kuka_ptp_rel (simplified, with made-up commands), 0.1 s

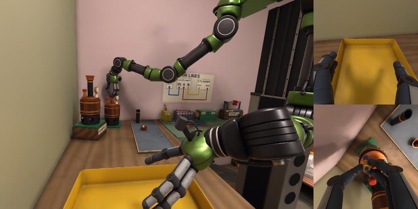R joints 30 42 64 -8 -67 -168, 671 -581 215, 1 0 -100, -75 67 0, 5, tips 0 -13 144, 12 13 146, -12 6 145. L joints 25 -6 106 61 -85 38, 565 267 149, 81 -12 -57, -16 -99 -3, 126, tips 0 75 145, 12 -74 147, -12 -74 147. Torso joints 738. Base. Camera 640 551 361, -25 -95 -18, -97 25 6

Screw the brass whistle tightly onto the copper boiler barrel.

R: PTP_REL {A1 -0.80, A2 1.22, A3 -2.27, A4 -5.76, A5 -2.27, A6 9.78}
R: GRIP(0.0)
